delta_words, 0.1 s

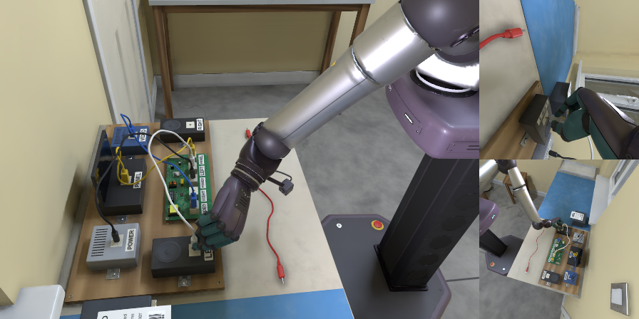R -58 580 405, -77 63 -12, 12 -4 -99, 0, tips 16 36 124, 16 57 125, 7 45 63, -10 43 56, -22 42 51. Base. Camera 656, 2 68 74, 100 -3 0

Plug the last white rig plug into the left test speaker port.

R down 6 away 1 tipnear 1t504525489i505473487m500500500r500500500l500500500 B500500500
